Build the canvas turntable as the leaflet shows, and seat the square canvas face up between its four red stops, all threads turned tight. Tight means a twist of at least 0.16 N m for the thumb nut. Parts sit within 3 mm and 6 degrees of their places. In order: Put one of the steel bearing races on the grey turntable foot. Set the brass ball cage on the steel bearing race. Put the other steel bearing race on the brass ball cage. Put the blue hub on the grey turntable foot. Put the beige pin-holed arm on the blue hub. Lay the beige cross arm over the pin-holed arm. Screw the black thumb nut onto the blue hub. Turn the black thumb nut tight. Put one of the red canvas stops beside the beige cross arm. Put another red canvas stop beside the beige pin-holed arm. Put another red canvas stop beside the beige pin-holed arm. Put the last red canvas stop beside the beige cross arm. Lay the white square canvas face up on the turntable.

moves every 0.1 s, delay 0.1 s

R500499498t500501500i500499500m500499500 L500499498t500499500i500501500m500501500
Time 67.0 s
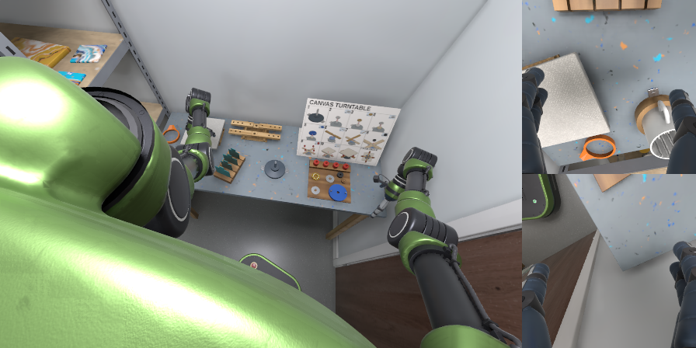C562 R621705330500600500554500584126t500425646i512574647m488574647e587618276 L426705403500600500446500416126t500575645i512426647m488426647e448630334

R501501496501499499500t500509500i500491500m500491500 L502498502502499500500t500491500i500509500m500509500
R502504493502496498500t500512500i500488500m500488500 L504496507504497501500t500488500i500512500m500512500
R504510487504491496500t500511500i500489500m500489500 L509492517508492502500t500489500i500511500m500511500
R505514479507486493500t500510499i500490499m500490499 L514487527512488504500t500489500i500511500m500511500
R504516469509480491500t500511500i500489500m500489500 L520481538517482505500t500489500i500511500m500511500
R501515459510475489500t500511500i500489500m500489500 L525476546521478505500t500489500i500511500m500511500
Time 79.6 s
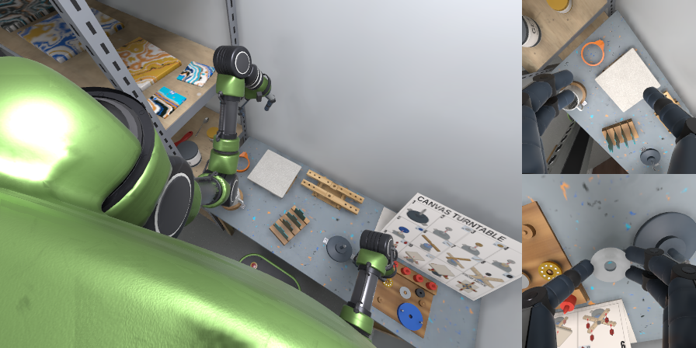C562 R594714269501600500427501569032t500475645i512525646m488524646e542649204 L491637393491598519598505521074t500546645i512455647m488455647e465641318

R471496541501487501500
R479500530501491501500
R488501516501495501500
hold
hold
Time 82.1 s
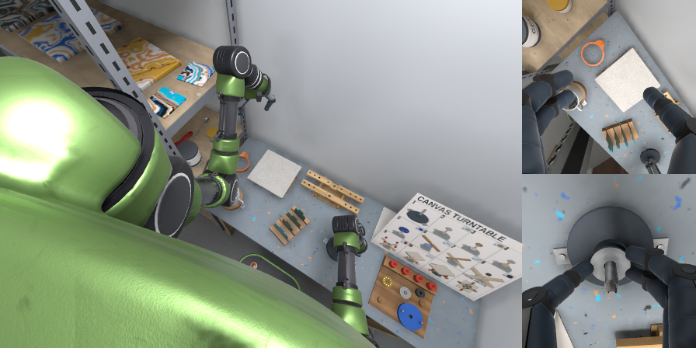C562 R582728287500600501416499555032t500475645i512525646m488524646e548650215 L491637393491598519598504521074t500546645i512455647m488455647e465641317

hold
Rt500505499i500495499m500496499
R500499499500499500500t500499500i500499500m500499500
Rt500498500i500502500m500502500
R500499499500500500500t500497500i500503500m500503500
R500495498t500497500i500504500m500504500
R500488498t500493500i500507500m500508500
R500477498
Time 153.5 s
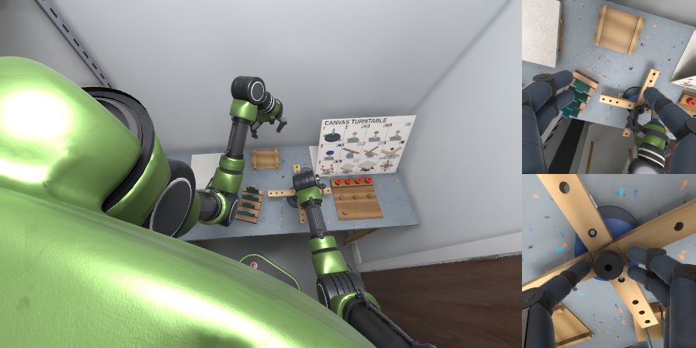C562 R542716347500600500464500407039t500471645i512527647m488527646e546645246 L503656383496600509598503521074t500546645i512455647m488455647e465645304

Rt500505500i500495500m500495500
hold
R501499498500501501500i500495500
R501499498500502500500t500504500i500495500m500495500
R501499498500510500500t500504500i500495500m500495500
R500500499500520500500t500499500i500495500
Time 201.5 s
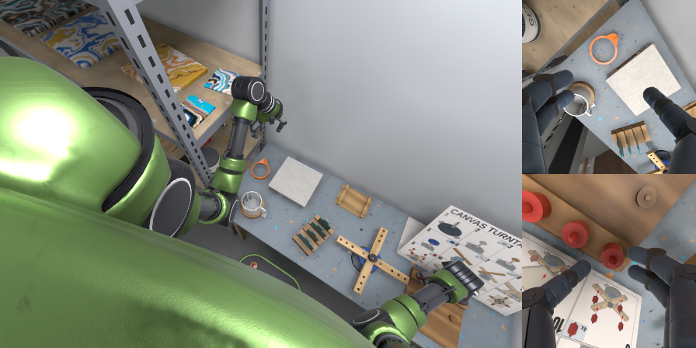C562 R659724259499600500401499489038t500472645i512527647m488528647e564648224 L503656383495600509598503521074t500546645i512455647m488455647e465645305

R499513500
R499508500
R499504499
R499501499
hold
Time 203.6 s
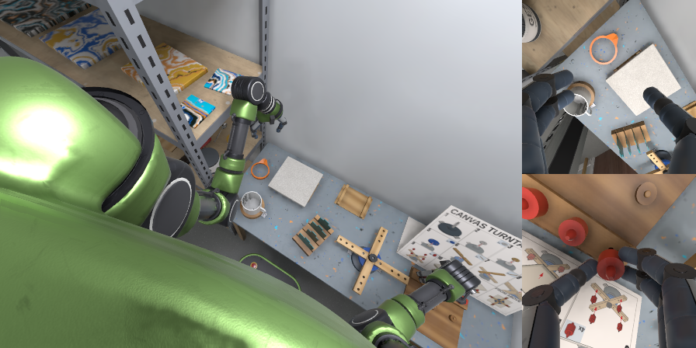C562 R658723260500600500401500489020t500481645i512518647m488518647e563649224 L503656383495599509598503521074t500546645i512455647m488455647e465645305

R471474528501501500500
R462476539
R456479545t500508497i500494498m500492498
R453484549t500509497i500493498
R451488550500500501500t500510496i500492497m500491497
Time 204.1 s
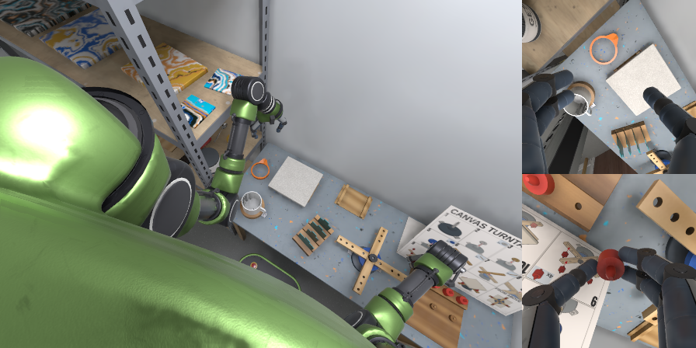C562 R645713274501600501401501490020t500481645i512518647m488518647e556649223 L503656383495599509598503521074t500546645i512455647m488455647e465645305

R452493550
R455497547
R464499537t500509497
R474500526
R486500514
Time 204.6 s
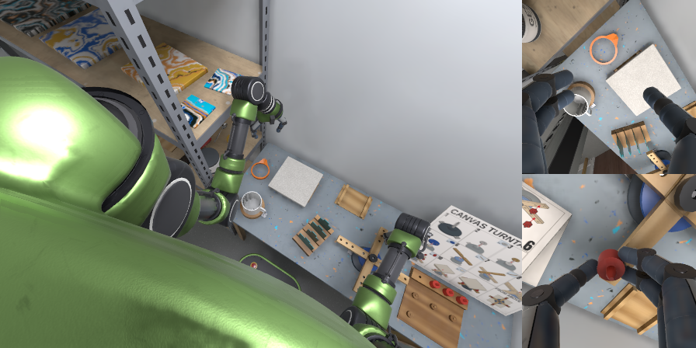C562 R627711293500600500401500490019t500482645i512518646m488518647e554649224 L503656383495600509598503521074t500546645i512455647m488455647e465645305

hold
hold
hold
hold
R499499499
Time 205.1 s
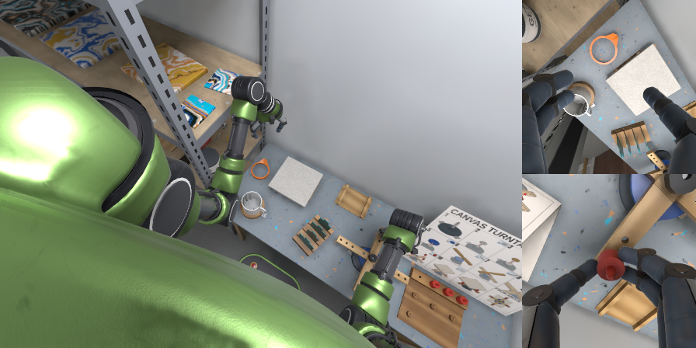C562 R624711296500600500401500490019t500482645i512518646m488518647e554649225 L503656383495600509598503521074t500546645i512455647m488455647e465645305

R498499500
R497500501
R496500502
R497502502
R498503502
R499505500
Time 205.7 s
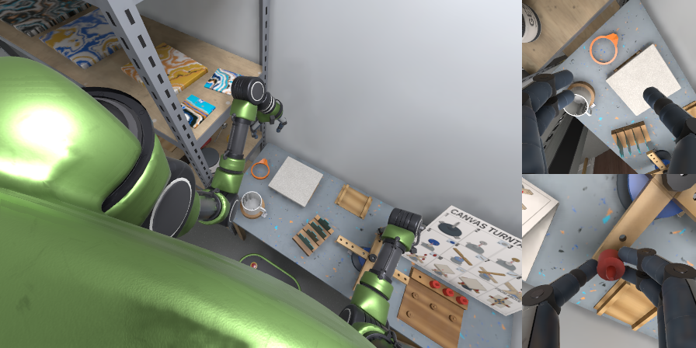C562 R623711297500600500401500490019t500482645i512518646m488518647e554649225 L503656383495600509598503521074t500546645i512455647m488455647e465645305

R499505500
R499506499
R499506499
R499506499
R500506499
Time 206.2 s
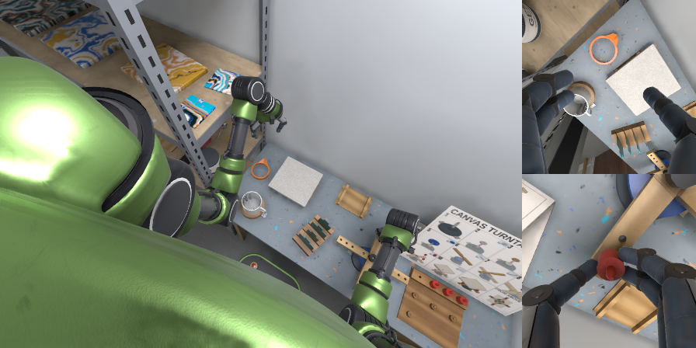C562 R623714297500600500401500490019t500482645i512518646m488518647e555649226 L503656383495600509598503521074t500546645i512455647m488455647e465645305

R500506499
R500507499
R500506499
R499505499
hold
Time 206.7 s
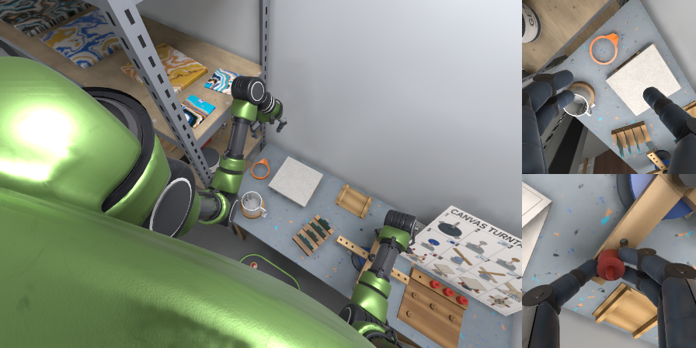C562 R623717297500600500401500490019t500482645i512518646m488518647e555649226 L503656383495600509598503521074t500546645i512455647m488455647e465645305

hold
hold
R500500499t500507498i500494498m500493498
Rt500502499i500498499m500498499
Rt500499500i500501500m500501500
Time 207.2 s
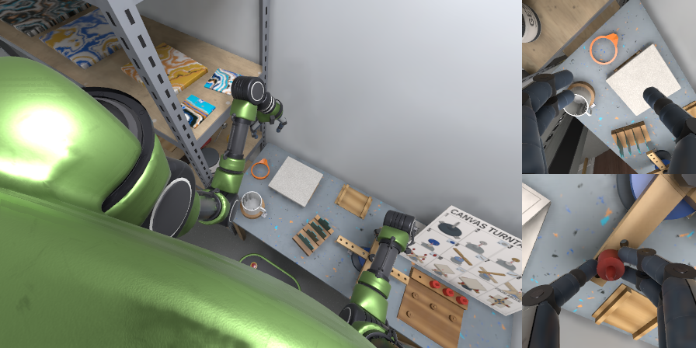C562 R623718297500600500401500490020t500481645i512518646m488518647e555649226 L503656383495600509598503521074t500546645i512455647m488455647e465645305

R500499499t500498500i500502500m500502500
R499494499t500497500i500503500m500503500
R500487498t500496500i500505500m500504500
R503475496t500493500i500507500m500508500
R508465491
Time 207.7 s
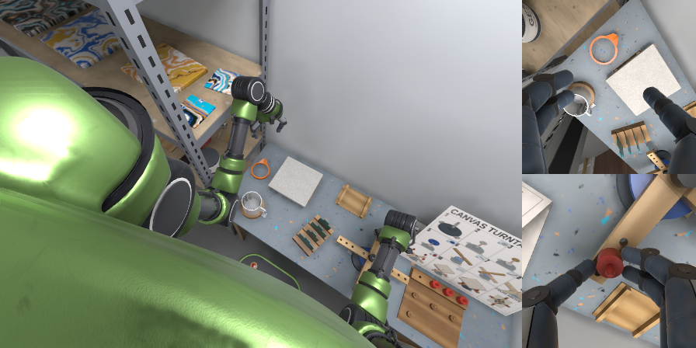C562 R623715297500600501401500490028t500477645i512522646m488521647e555649226 L503656383495600509598503521074t500546645i512455647m488455647e465645305

R516461483
R525463474
R534474465
R541486459
R544501456
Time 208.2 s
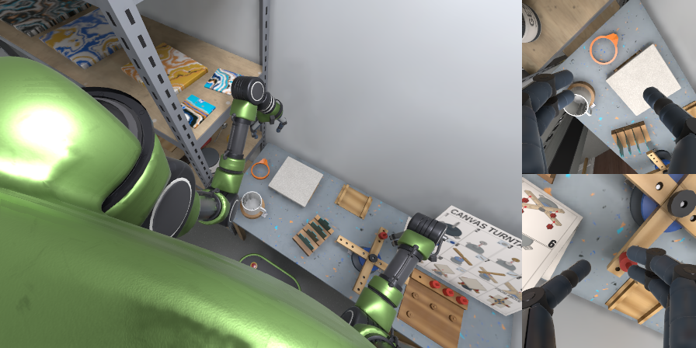C562 R632702288500600501401500490038t500472645i512527647m488528647e555649224 L503656383496600509598503521074t500546645i512455647m488455647e465645305

R546511454
R545519454
R544523455
R543527456
R542529457
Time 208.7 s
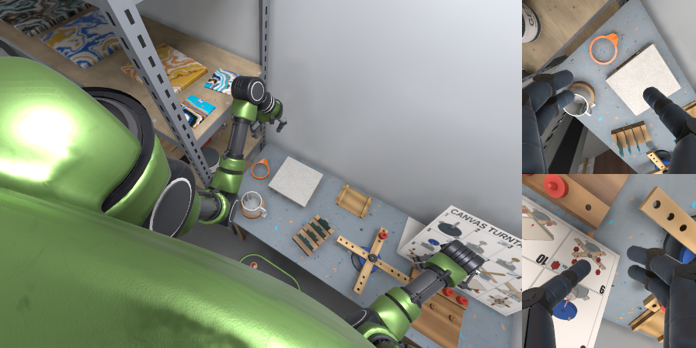C562 R651708269499600501401499490039t500472645i512527647m488528647e558649224 L503656383496600509598503521074t500546645i512455647m488455647e465645305

R540530459
R536528463
R528523470
R520517479
R511509488
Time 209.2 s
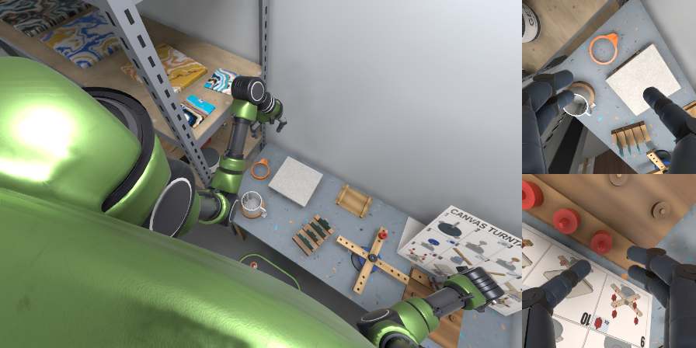C562 R667720254499600501401499490039t500472645i512527647m488528647e568648225 L503656383495600509598503521074t500546645i512455647m488455647e465645305

hold
hold
hold
hold
hold
R499499500
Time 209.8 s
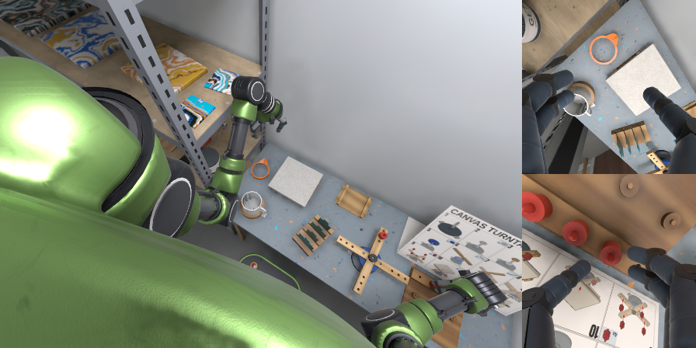C562 R669721252500600501401500490039t500472645i512527647m488528647e571647225 L503656383495599509598503521074t500546645i512455647m488455647e465645305

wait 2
R499502500
R499505501
R499511501
R499515501
R499517500
R499516500
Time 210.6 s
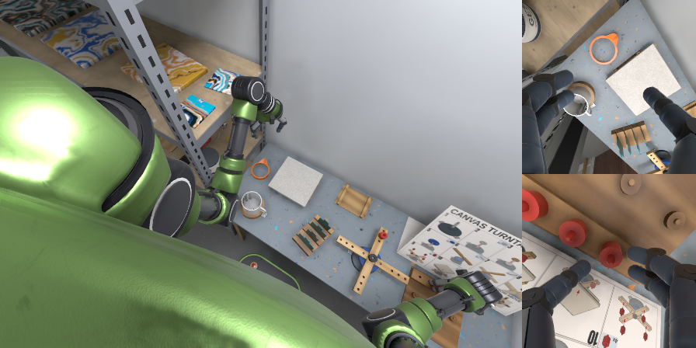C562 R669724252500600501401500490039t500472645i512527647m488528647e571647225 L503656383495599509598503521074t500546645i512455647m488455647e465645305

R499511500
R499507500
R499503499
hold
hold
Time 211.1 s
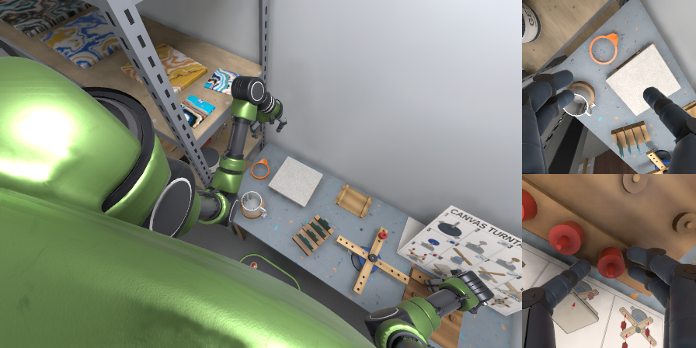C562 R669729252500600500401500490039t500472645i512527647m488528647e573646226 L503656383495599509598503521074t500546645i512455647m488455647e465645305

hold
R499499500500499500500t500504500i500496500m500495499
Rt500505500i500495500m500494499
Rm500494500
Rt500505500i500495500m500495500
Rt500504500i500495500m500496500
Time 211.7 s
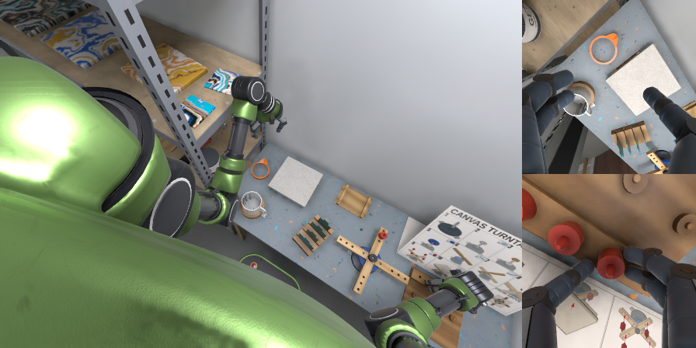C562 R669730252500600500401500489030t500476645i512523646m488523646e573646226 L503656383495599509598503521074t500546645i512455647m488455647e465645305

Rt500504500i500495500m500495500
Rt500504500i500495500m500495500
Rt500499500i500500499m500495500
R499497499t500501500i500499500m500499500
R499493499t500505499i500496499m500497499
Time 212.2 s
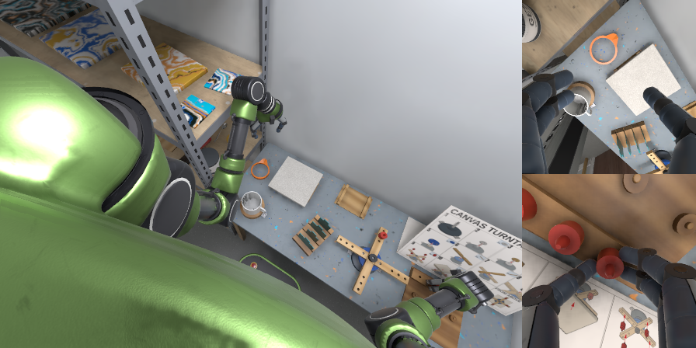C562 R669729252500600500401500489022t500479646i512519647m488517647e573646226 L503656383495599509598503521074t500546645i512455647m488455647e465645305

R500487499t500509497i500493498m500496498
R499481500i500494498
R496478501i500493498m500495498
R490476503m500494498
R479477508t500506498
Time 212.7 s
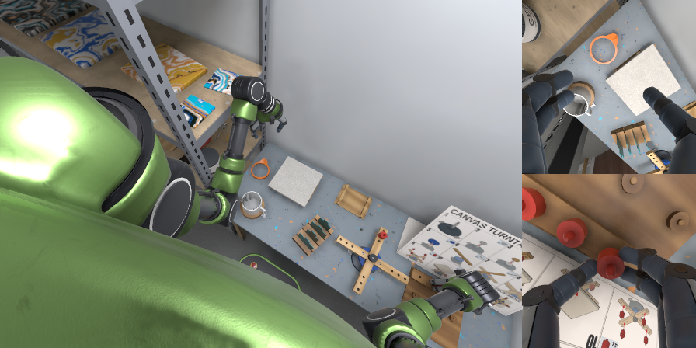C562 R669724253500600501401500489020t500481645i512519647m488517646e571647225 L503656383495599509598503521074t500546645i512455647m488455647e465645305

R466478514
R453480520
R444481524t500508498i500492498m500493498
R440482526t500509497i500491497
R439483526
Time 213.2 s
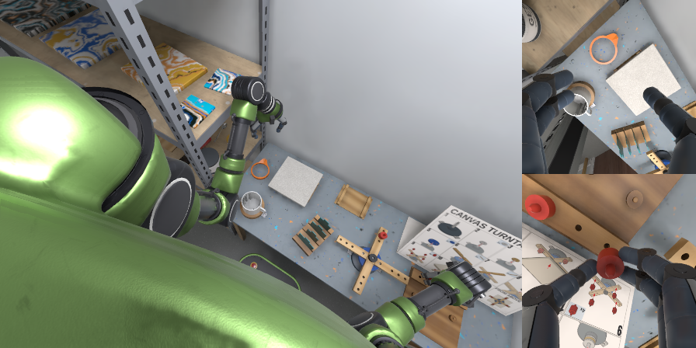C562 R654715259500600500401500489020t500481645i512518647m488517646e558649222 L503656383495599509598503521074t500546645i512455647m488455647e465645305

R439485526t500510497m500493498
R438486526
R438488527
R438489527
R438490527
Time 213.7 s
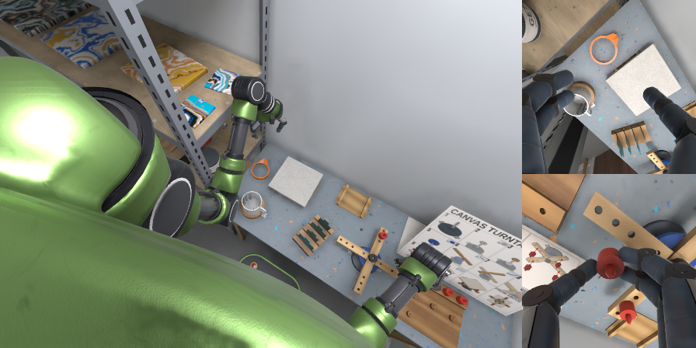C562 R629709271501600500401501489019t500481645i512518647m488517646e544650214 L503656383495599509598503521074t500546645i512455647m488455647e465645305

R437492527
R437495528
R438500527
R441507526
R446512523500500501500
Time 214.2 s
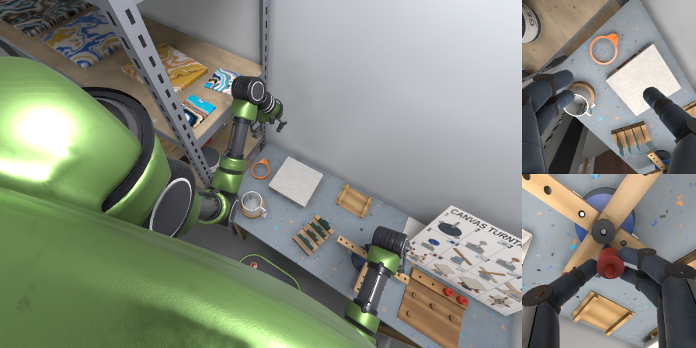C562 R603706283501600500401501489019t500481645i512518647m488517646e542649206 L503656383495600509598503521074t500546645i512455647m488455647e465645305

R458514519
R470512513
R484508507
hold
hold
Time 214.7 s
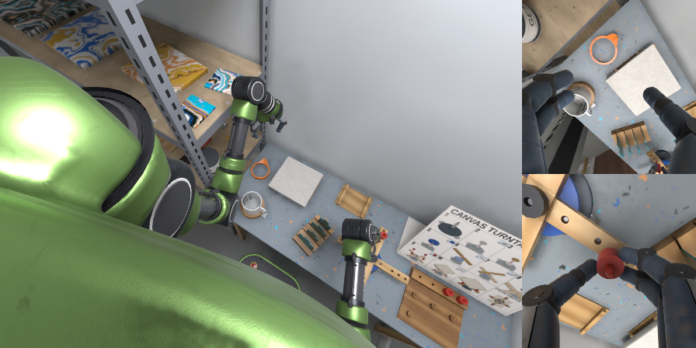C562 R586711290501600500401501489019t500481645i512518647m488517646e546649205 L503656383495600509598503521074t500546645i512455647m488455647e465645305

R499500499
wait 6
R500500499
R500501499
R500503499
R499505500
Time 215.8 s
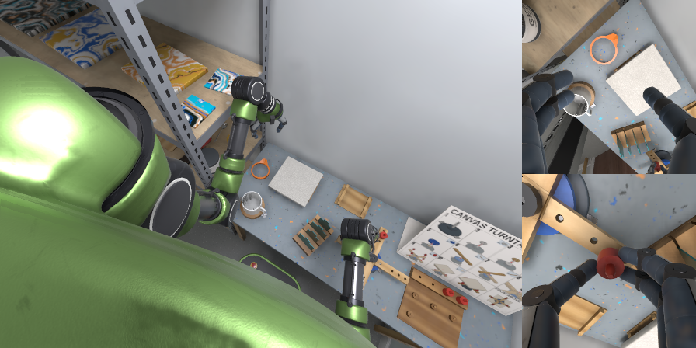C562 R586711291500600500401500489019t500481645i512518647m488517646e546649205 L503656383495600509598503521074t500546645i512455647m488455647e465645305

R499506500
R499507499
R500507499
R500507499
R500507499
